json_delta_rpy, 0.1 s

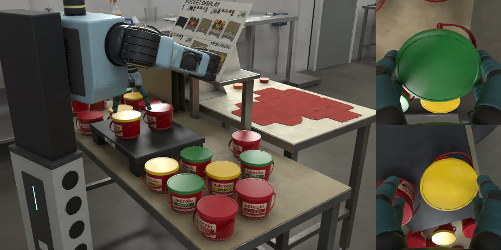R 292 44 198, 0 0 -100, -77 64 0, 108, tips 18 -63 132, 19 62 133, -19 63 133, -19 -62 133. L 388 488 131, 0 0 -100, -94 35 0, 106, tips 20 60 132, 19 -62 132, -19 -62 132, -19 61 132. Base. Camera -692 -965 675, 74 56 -37, 60 -80 -1

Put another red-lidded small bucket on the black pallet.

{"right": {"position": {"x": 6.4, "y": -23.4, "z": 1.5}, "rotation": {"roll": 0.2, "pitch": -0.1, "yaw": 0.3}, "grip": 1.00, "thumb": {"thumb_x": -0.1, "thumb_y": -1.5, "thumb_z": -0.5}}, "left": {"position": {"x": 7.6, "y": -16.9, "z": 12.1}, "rotation": {"roll": 0.1, "pitch": -0.1, "yaw": 0.2}, "grip": 0.82}}
